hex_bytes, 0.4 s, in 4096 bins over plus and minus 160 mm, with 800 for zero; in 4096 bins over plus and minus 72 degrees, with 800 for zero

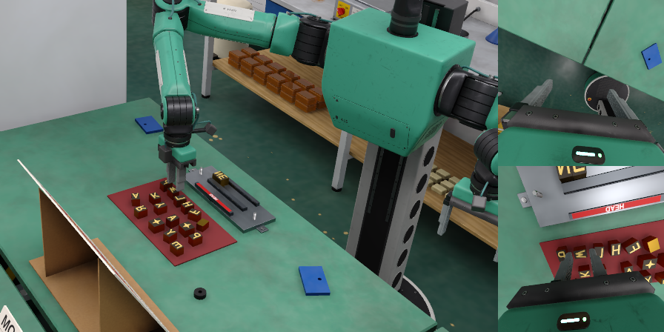R -99 1005 1539, 1 100 0, 60 0 -80, 33. L 521 821 1125, 0 100 0, -78 0 62, 110. Base. Camera 1055, 5 52 85, 100 -9 0

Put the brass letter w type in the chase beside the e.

7F78078197FF8087F2B29800800800800800800000800800800
